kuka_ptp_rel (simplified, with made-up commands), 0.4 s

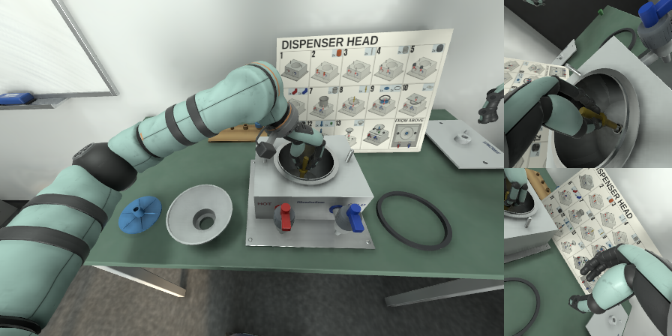R joints 76 94 -21 108 130 -99 46, 529 -310 221, -1 1 -100, 91 42 -1, 32, tips 12 17 104, 20 61 105, 5 61 106. L joints 93 39 -49 99 106 -84 28, 542 -45 92, 1 -4 -100, -31 95 -4, 3, tips 13 -30 104, 20 -47 105, 6 -45 105. Torso joints 101. Base. Camera 258 13 392, 65 14 -75, 15 -99 -5

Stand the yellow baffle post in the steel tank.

L: PTP_REL {A1 -0.02, A2 -0.36, A3 -0.34, A4 -1.67, A5 1.71, A6 -0.51, A7 -0.64}
L: GRIP(0.0)
L: SET_thumb({thumb_x 1.0, thumb_y -1.3, thumb_z -0.7})
